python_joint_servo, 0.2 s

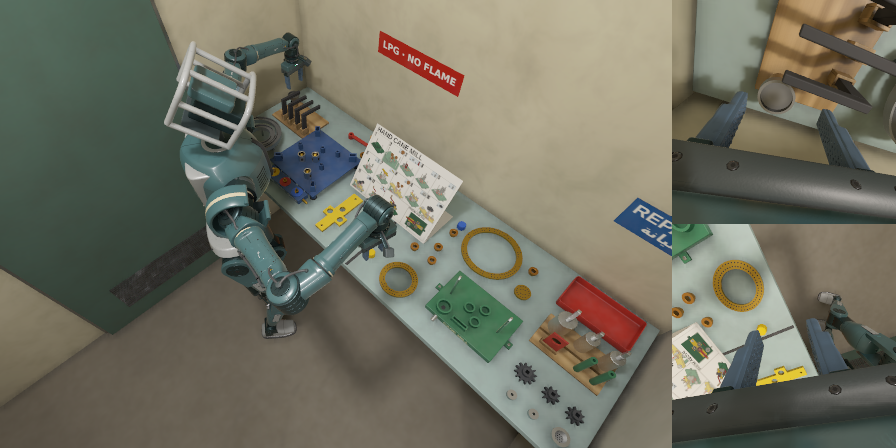R joints 119 71 -102 103 -78 103 103, 415 -379 1174, 0 0 -100, -95 -33 0, 46. L joints 101 85 -113 54 -83 81 -84, 337 711 1004, -2 2 -100, -79 -61 0, 74. Torso joints 482. Base. Camera 201 -904 2153, 11 55 -83, 98 -22 -2
right.servo_j([2.074, 1.242, -1.782, 1.790, -1.359, 1.792, 1.793])
right.gripper.move(0.046)
left.servo_j([1.758, 1.477, -1.974, 0.946, -1.454, 1.410, -1.461])
left.gripper.move(0.074)
torso.move(0.482)
base.move(0.000, 0.000, 0.000)

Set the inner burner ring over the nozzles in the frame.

right.servo_j([2.064, 1.242, -1.767, 1.789, -1.361, 1.798, 1.793])
left.servo_j([1.722, 1.405, -2.144, 0.783, -1.268, 1.298, -1.559])
torso.move(0.481)
